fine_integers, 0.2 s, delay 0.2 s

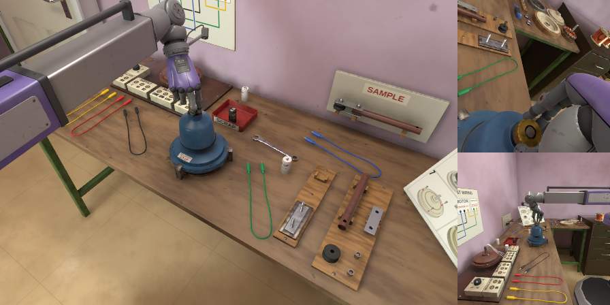R 730 -14 201, 3 -1 -100, -61 -80 -1, 27, tips 16 25 122, 24 67 123, 5 67 122, -8 28 65, -16 31 56. Camera 220 -477 696, 59 41 -70, 56 -83 -1
72970,-1376,20082,-29727,10039,-454,2701,1571,2531,12202,2428,6726,12348,529,6738,12235,-781,2842,6481,-1648,3062,5628

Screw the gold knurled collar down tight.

73020,-1381,20081,-30931,5578,-366,3001,1452,2340,12217,2485,6992,12358,524,7069,12240,-767,2885,6481,-1618,3064,5621
